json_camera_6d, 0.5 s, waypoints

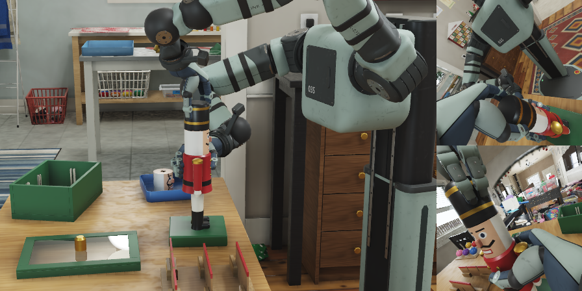R -45 41 1344, 6 48 -87, -100 0 -6, 50, tips 12 8 105, 17 70 105, 3 71 106, -11 71 102. L -45 -68 1317, 0 97 25, -47 22 -86, 45, tips 13 -10 105, 19 -69 106, 5 -68 105, -8 -35 47. Base. Camera 530, 0 -97 -25
{"right": {"position": [-0.045, 0.041, 1.344], "rotation": [0.026, -0.875, -0.483, -0.998, 0.004, -0.063], "gripper": 0.050, "thumb": [0.012, 0.008, 0.105], "index": [0.017, 0.070, 0.105], "middle": [0.003, 0.071, 0.106], "ring": [-0.011, 0.071, 0.102]}, "left": {"position": [-0.045, -0.068, 1.317], "rotation": [0.883, 0.116, -0.455, -0.469, 0.216, -0.856], "gripper": 0.045, "thumb": [0.013, -0.010, 0.105], "index": [0.019, -0.069, 0.106], "middle": [0.005, -0.068, 0.105], "ring": [-0.008, -0.035, 0.047]}, "base": [0.000, 0.000, 0.000]}

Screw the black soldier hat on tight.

{"right": {"position": [-0.045, 0.041, 1.343], "rotation": [0.025, -0.875, -0.483, -0.998, 0.006, -0.062], "gripper": 0.035, "thumb": [0.015, 0.040, 0.098], "index": [0.017, 0.052, 0.103], "middle": [0.004, 0.060, 0.104], "ring": [-0.011, 0.067, 0.102]}, "left": {"position": [-0.045, -0.068, 1.317], "rotation": [0.456, 0.213, -0.864, -0.890, 0.108, -0.443], "gripper": 0.031, "thumb": [0.014, -0.013, 0.104], "index": [0.019, -0.068, 0.106], "middle": [0.005, -0.067, 0.106], "ring": [-0.008, -0.035, 0.047]}, "base": [0.000, 0.000, 0.000]}
